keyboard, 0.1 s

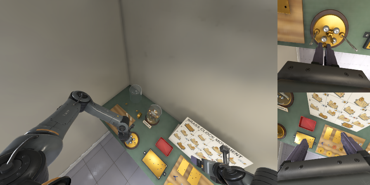R 341 619 -5, 6 97 25, 97 0 -22, 94. L -97 869 147, 0 100 1, 69 1 -72, 11. Base. Camera 966, 0 81 59, 100 0 0

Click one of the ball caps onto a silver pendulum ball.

L> d1 f6 s1 x10
